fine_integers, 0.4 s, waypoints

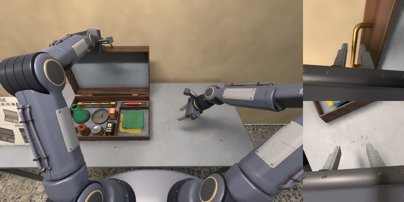R 446 -156 184, 16 47 -87, 95 -31 0, 53. L 777 276 402, 87 0 -50, -50 -1 -87, 25. Base. Head 0 52. Camera 49 0 799, 62 0 -79, 0 -100 0
44643,-15639,18404,-22447,-16292,-6031,5348,77744,27588,40184,-15892,15792,-9162,2476,0,0,0,-4,9008

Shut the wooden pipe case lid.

44646,-15657,18397,-22445,-16290,-6032,5348,79296,27540,39313,-15840,15843,-9142,2476,0,0,2,-4,9013
